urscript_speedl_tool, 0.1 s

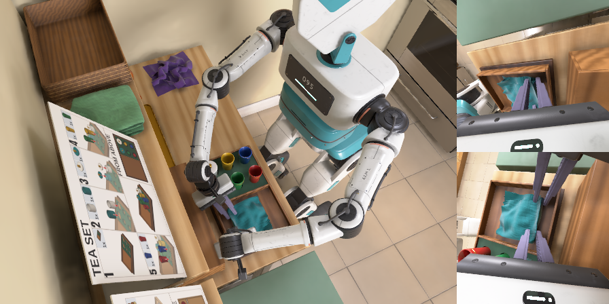R 35 1188 433, 39 91 -15, -84 28 -47, 18. L 76 1189 341, 17 93 33, -91 28 -32, 18. Base. Camera 1230, 2 87 49, 100 -3 0

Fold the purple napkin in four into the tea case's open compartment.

speedl(in_tool([0.000, 0.009, -0.003, -0.06, -0.03, -0.01]), a=5) # right
rq_move(220) # right
speedl(in_tool([-0.006, 0.014, -0.014, -0.04, 0.00, -0.03]), a=5) # left
rq_move(220) # left
set_base([0.000, 0.000, 0.00])
